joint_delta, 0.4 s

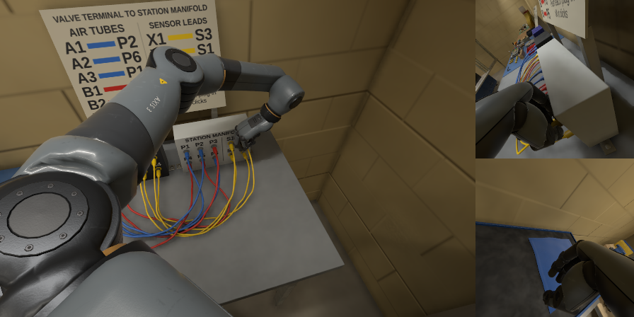R joints 101 128 -94 130 -108 103 -76, 348 -451 316, -1 1 -100, 3 -100 -1, 23, tips 17 27 123, 25 66 124, 6 66 125, -13 40 67. L joints 80 48 -102 50 -86 99 -18, 582 337 109, 7 8 -99, 82 -58 1, 6, tips 16 -37 123, 25 -61 124, 6 -58 124, -13 -42 57. Torso joints 756. Base. Head 35 48. Camera 115 45 649, 55 38 -74, 57 -82 0

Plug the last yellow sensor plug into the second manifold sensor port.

R500500500500500500500499t500500500i500500500m500501500r500500500 L500500500501501500501515t500510501i500494500m500491500r500500509 B500500500 E500500
